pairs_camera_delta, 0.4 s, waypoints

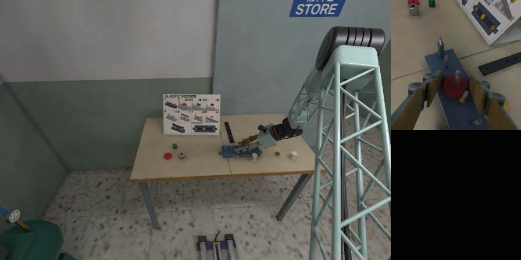R 297 110 1152, -61 37 70, 45 -56 69, 64. Camera 1670, 0 -78 -63

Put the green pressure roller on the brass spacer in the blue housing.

position x=-6 y=-37 z=-30
